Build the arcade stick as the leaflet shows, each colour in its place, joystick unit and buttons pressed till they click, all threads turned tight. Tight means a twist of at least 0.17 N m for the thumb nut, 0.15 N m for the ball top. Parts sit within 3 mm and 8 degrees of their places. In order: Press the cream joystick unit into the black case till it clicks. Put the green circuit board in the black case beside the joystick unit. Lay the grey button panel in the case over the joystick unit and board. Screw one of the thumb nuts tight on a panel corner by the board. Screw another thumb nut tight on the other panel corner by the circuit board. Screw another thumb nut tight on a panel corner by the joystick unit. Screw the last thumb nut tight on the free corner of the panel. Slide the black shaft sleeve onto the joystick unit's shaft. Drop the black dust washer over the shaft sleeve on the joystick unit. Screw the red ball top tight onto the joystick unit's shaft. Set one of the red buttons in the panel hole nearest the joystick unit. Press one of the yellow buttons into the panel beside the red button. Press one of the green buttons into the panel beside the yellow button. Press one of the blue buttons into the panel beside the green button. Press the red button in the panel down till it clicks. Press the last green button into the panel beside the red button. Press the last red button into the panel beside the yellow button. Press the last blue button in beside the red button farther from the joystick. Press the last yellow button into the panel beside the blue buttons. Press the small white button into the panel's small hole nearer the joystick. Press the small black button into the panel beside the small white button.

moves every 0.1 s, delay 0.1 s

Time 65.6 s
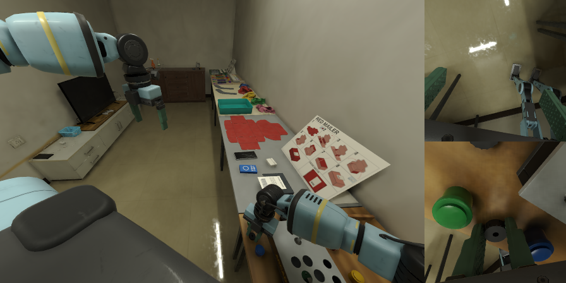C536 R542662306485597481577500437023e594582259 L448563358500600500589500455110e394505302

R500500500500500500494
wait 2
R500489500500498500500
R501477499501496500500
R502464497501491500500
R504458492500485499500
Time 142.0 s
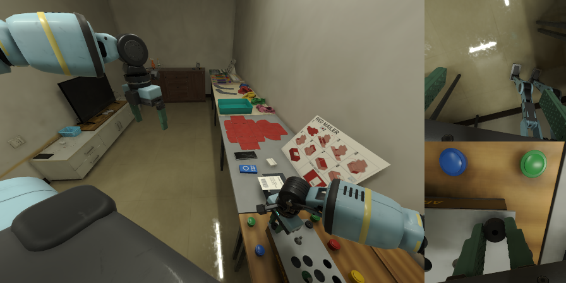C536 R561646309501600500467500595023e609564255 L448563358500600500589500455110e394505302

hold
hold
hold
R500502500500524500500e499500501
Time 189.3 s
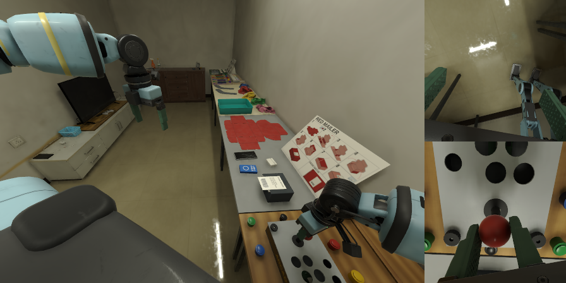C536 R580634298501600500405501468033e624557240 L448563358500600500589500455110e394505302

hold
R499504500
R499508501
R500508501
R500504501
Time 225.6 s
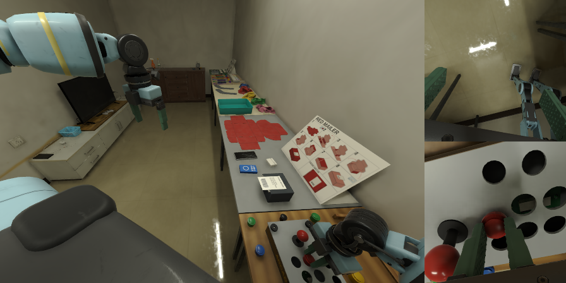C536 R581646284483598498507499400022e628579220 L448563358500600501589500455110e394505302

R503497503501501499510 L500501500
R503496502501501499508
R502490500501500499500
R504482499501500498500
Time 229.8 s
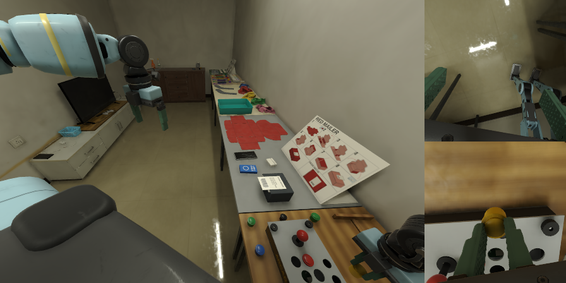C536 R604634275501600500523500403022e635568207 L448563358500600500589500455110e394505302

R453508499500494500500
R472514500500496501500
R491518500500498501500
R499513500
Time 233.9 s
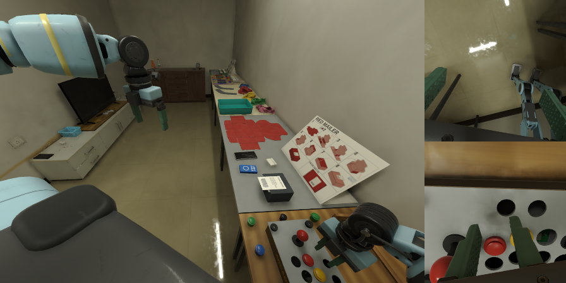C536 R594643288494600497533499406034e629576221 L448564358500600500589501455110e394505303

R528501543501500499500
R528501543501500498500
R527503543501499498505
R526504541502499498500
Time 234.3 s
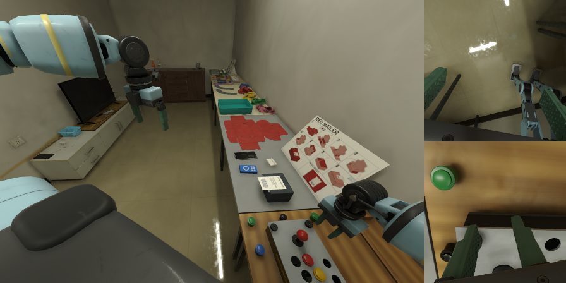C536 R605644305496600498534499406038e623575235 L448564358500600501589501455110e395505303

R524506537502499498503
R518508527501499497500
R511509517
R505506508501500498500
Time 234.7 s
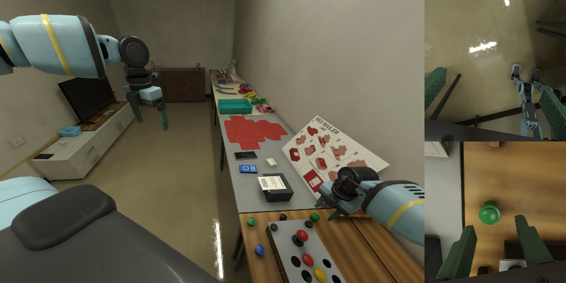C536 R616646323498600499535499406046e612575249 L448564358500600500589501455110e394505303

hold
hold
hold
hold
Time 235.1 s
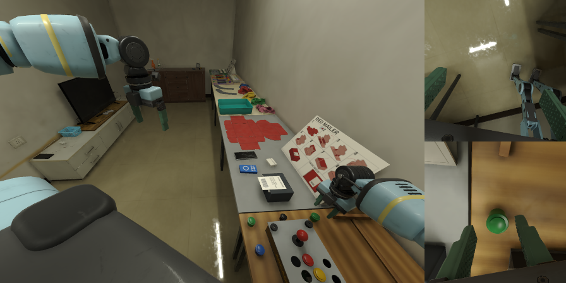C536 R618647325500600500535500406046e610575251 L448564358500600500589501455110e394505303

hold
hold
Re502492501
Re502487503
Re502487503
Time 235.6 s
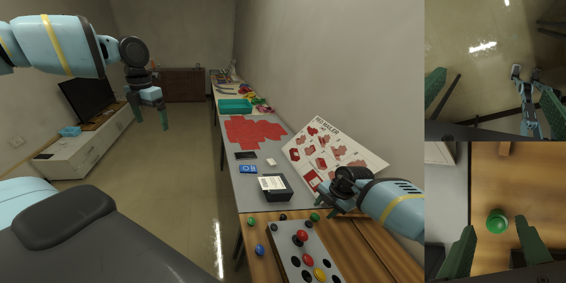C536 R618648325500600500535500406046e610574251 L448564358500600500589500455110e394505303

Re501488503
Re500489503
R500499501e499488504
Re499491503
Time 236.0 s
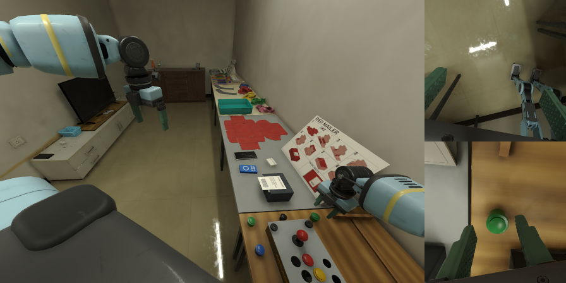C536 R618648325500600500535500406046e611569252 L448564358500600500589500455110e394505303

hold
hold
hold
R494510497500500500488
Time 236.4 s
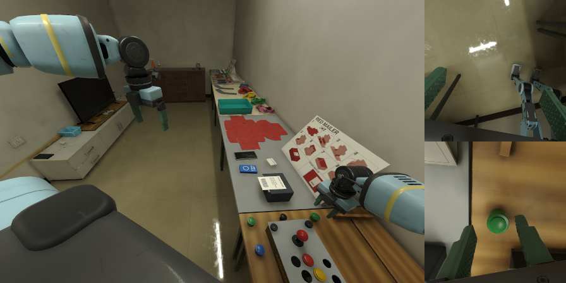C536 R618647325500600500535500406046e611566253 L448564358500600500589500455110e394505303

R488520494500500500482
R490524495
R496520499
R499512500
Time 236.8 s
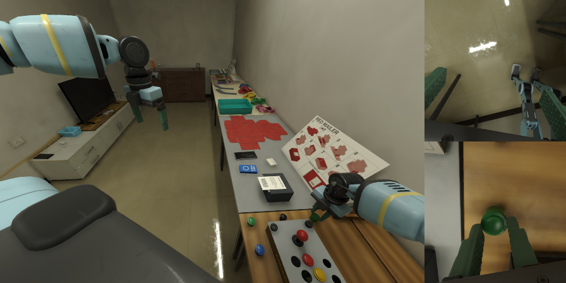C536 R614655323500600500535500406028e610570253 L448564358500600500589500455110e394505303

R500504500
R500504499500500500484
hold
hold
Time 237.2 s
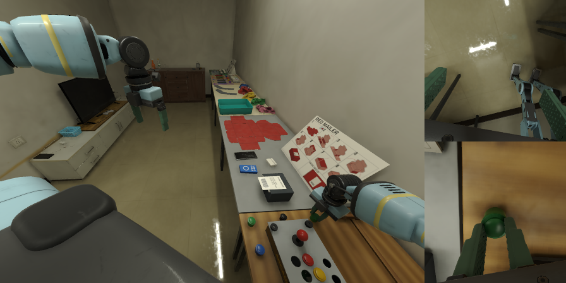C536 R614657324500600500535500406022e609571254 L448564358500600500589500455110e395505303

hold
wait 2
R500493500500499501500
R499482498500497501500
R497468492501492500500
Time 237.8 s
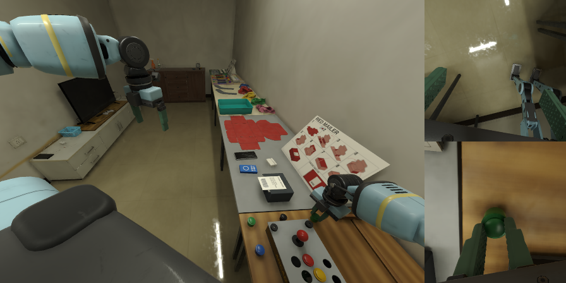C536 R614654323500600500536500407022e610570253 L448564358500600500589500455110e394505303

R492465482500488499500
R485472469500488500500
R480482458499489500500
R479488453499491500500
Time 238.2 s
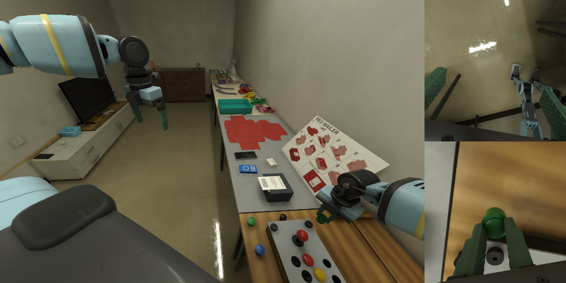C536 R609642313501600501551500414022e620561244 L448564358500600500589500455110e394505303

R477491452499493500500e520486469
R476493451499494501500e517488470
R476494451499494501500
R477495450499494500500
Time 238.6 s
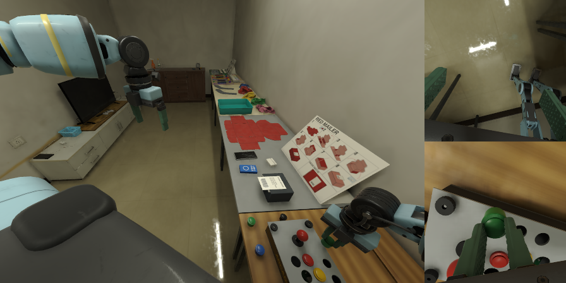C536 R599638292500600501560500420022e630554230 L448564358500600500589500455110e394505303

R477496450499493500500
R477497453499490500500
R479501457499487500500e505498482
R487510473499490500500
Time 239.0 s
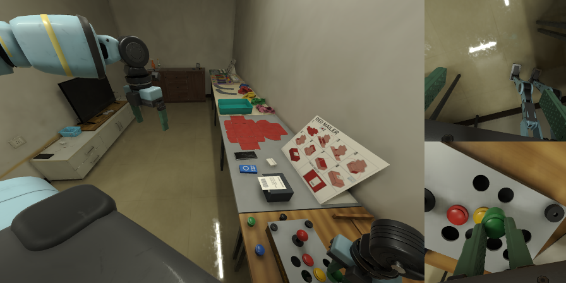C536 R588636271501600500571499429022e634554218 L448564358500600500589500455110e394505303

R496516491
R499514499499499500500
hold
hold
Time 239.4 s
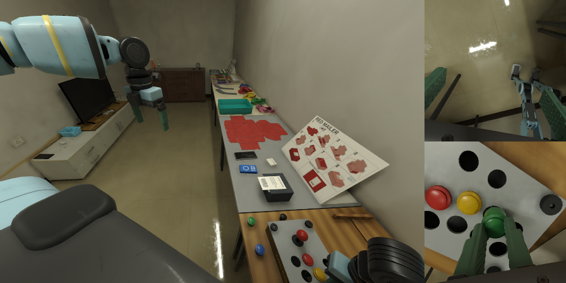C536 R586641266501600499575499434022e635556216 L448564359500600500589500455110e395505303

hold
R500503500495500505500
R499506500491500509500
R499508500493500507500
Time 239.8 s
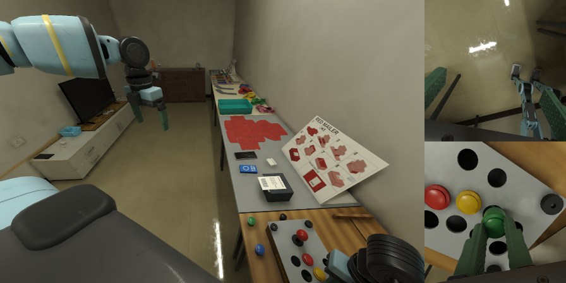C536 R586642267496600494575499434022e635556217 L448564359500600500589500455110e395505303

R499508500497500503500
R499505500
hold
hold
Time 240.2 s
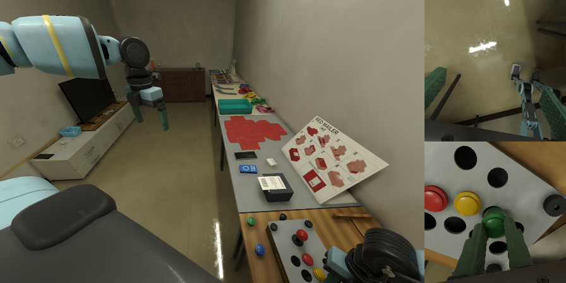C536 R586644267492599489575499434022e634557219 L448564359500600500589500455110e395505303

R499501500
R499498500501500500500
hold
R500501500
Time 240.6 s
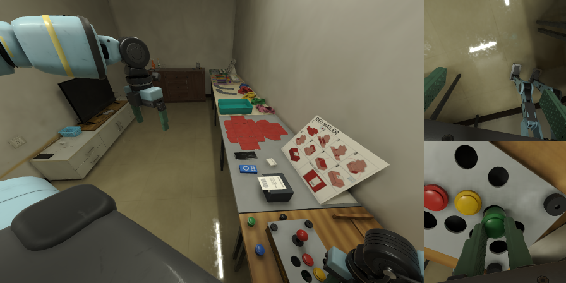C536 R586643266492599490575499434022e634557218 L448564358500600500589501455110e395505303

R500503500
R500502501
hold
R499501500
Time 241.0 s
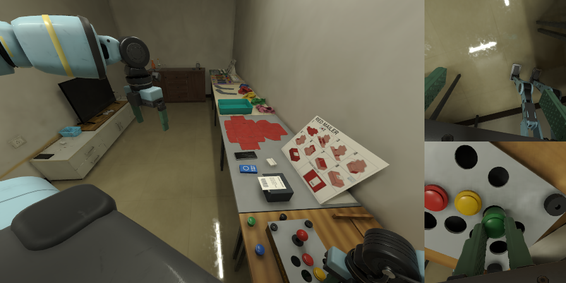C536 R586644267492599490575499434022e634557218 L448564359500600500589500455110e395505303

R499501499
R499501498
hold
R500501498
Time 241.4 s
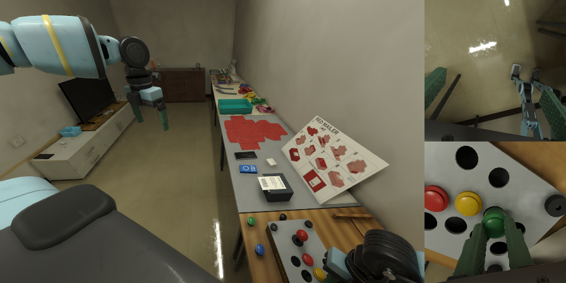C536 R586644267492599491575500434022e634557218 L448564359500600500589500455110e395505303

R501501498
hold
R501501499
R501501500
R500501500
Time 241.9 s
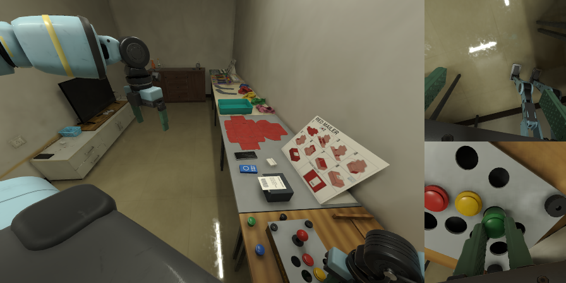C536 R586644267492599491575500434022e634557218 L448564359500600500589500455110e395505303

hold
R499502499
R499504499
hold
hold
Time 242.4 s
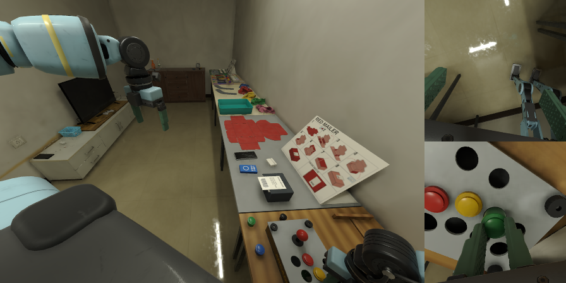C536 R586644267492599490575499434022e634558218 L448564359500600500589500455110e395505303

hold
hold
R499508498
R499515498e499504504
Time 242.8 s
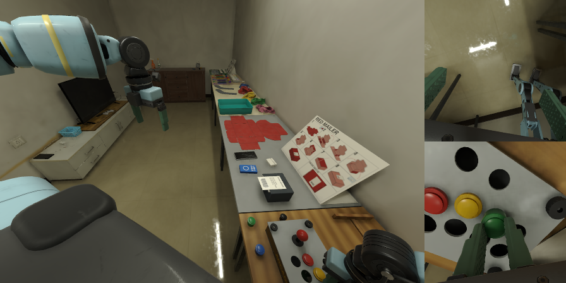C536 R586645267492599490575499434022e634558218 L448564358500600500589500455110e395505303

R500517499
R500514499
R501518500
R501521500
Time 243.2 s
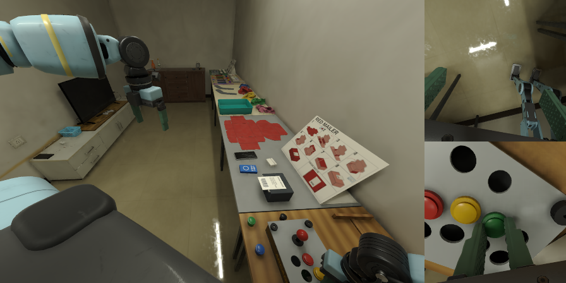C536 R586648267493599491575499434022e634559220 L448564359500600501589500455110e395505303

R501516500
R501509499
R501504500
R501499500
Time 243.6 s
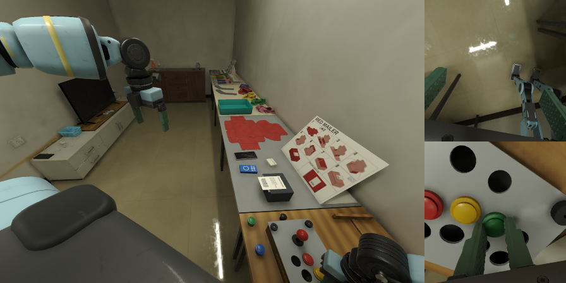C536 R586648266493599491575499434022e634559219 L448565358500600500589500455110e395505303

R501498500
hold
hold
hold
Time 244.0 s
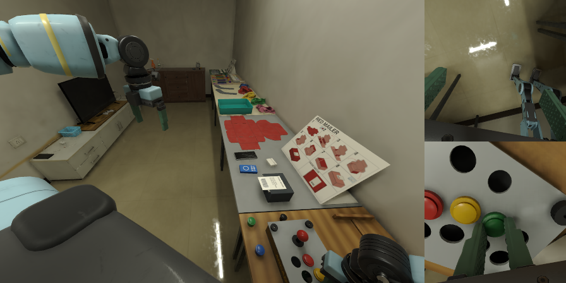C536 R585648266492599490575499434022e634559219 L448564358500600501589500455110e394505302

R501499500500500500510
R501498500500500500507
R501490499
R503481499500500500503
